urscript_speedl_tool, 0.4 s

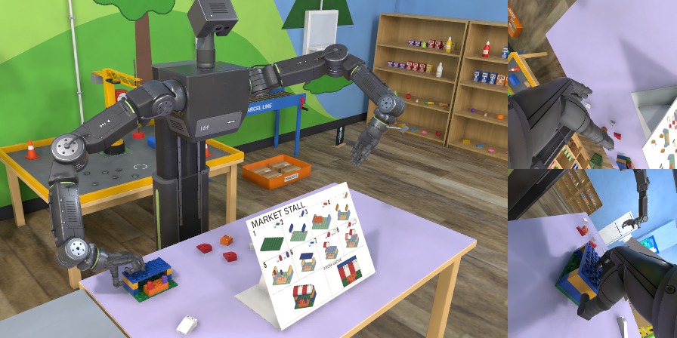R -322 822 1174, 43 90 4, 69 -36 63, 36, tips 13 7 92, 11 74 97, 5 37 62, -8 34 56, -18 33 50. L 377 565 1523, -57 60 -56, -1 -69 -73, 81, tips 13 10 103, 18 -89 104, 3 -90 105, -11 -90 102, -24 -88 86. Base. Camera 865, 1 37 93, 100 -3 0

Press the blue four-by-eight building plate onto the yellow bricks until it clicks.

speedl(in_tool([-0.026, 0.027, -0.071, 0.06, -0.02, 0.17]), a=5) # right
rq_move(144) # right
set_thumb([0.000, 0.000, 0.000]) # right
set_index([0.001, -0.002, -0.009]) # right
set_middle([0.000, 0.000, 0.000]) # right
set_ring([0.000, 0.000, 0.000]) # right
set_little([0.000, 0.000, 0.000]) # right
speedl(in_tool([0.001, 0.001, 0.001, 0.00, 0.00, 0.00]), a=5) # left
rq_move(0) # left
set_thumb([0.000, 0.000, 0.000]) # left
set_index([0.000, 0.000, 0.000]) # left
set_middle([0.000, 0.000, 0.000]) # left
set_ring([0.000, 0.000, 0.000]) # left
set_little([0.000, 0.000, 0.000]) # left
set_base([0.000, 0.000, 0.000])
